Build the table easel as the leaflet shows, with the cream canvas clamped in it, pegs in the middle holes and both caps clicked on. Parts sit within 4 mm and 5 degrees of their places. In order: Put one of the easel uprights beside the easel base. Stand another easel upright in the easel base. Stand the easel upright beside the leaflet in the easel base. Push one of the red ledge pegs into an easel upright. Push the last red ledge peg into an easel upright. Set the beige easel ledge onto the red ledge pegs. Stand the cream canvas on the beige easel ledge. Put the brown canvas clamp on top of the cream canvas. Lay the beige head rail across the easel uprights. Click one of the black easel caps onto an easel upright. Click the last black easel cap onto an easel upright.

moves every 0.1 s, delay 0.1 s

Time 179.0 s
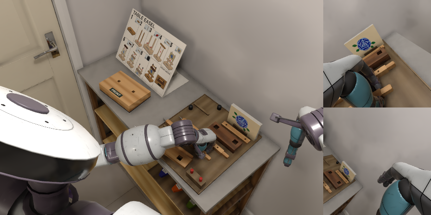C549 R596677370501600500552499586119t521486652i530630654m506630655e591608232 L546776422500600500425500434015t522460653i530424655m506423654e415751396

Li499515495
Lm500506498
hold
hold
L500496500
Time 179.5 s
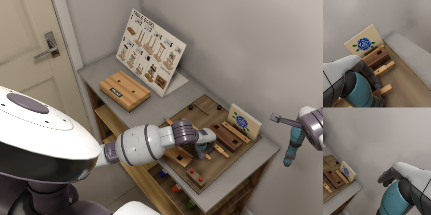C549 R596677370501600500552499586119t521486652i530630654m506630655e591608232 L546776422500600500425500434014t521459653i530425655m506423654e415751396

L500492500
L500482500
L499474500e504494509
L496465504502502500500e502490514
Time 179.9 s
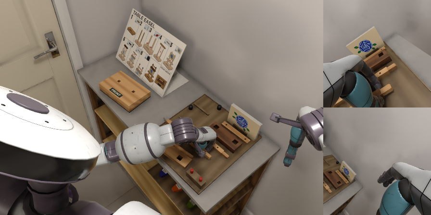C549 R596677370501600500552499586119t521486652i530630654m506630655e591608232 L546771422500600500425500434014t521459653i530425655m506423654e416751396

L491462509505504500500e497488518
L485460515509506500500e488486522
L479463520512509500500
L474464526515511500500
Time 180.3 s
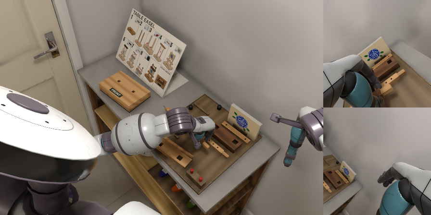C549 R596677370501600500552500586119t521486652i530630654m506630655e591608232 L542756427501600509421506439014t521459653i530425655m506423654e414746403

L471467527516511500500
L471472528516511500500
L471479527516512500500
L471488527516512500500
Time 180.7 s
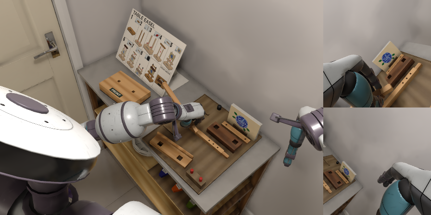C549 R596677370501600500552499586119t521486652i530630654m506630655e591608232 L531743439505595531412519456014t521459653i530425655m506423654e401739413

L471495527516511500500e450482514
L471500528516511500500
L471501528516512500500
L471502528516512500500
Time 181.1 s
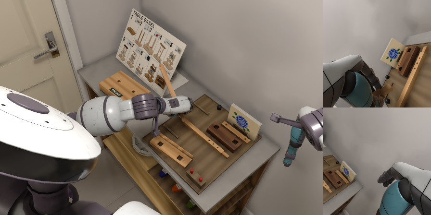C549 R596677370501600500552499586119t521486652i530630654m506630655e591608232 L519741451511586550407527476014t521459653i530425655m506423654e381732419

L471502528516511500500
L470502528516511500500
L470501528516512499500
L470502529516512499500
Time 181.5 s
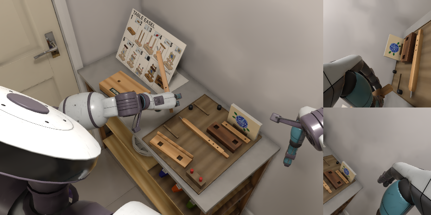C549 R596677370501600500552499586119t521486652i530630654m506630655e591608232 L508741463521573566404529498014t521459653i530425655m506423654e361724420

L471503529516512500500
L471502529516512500500
L471502529516511499500
L470503529516511499500
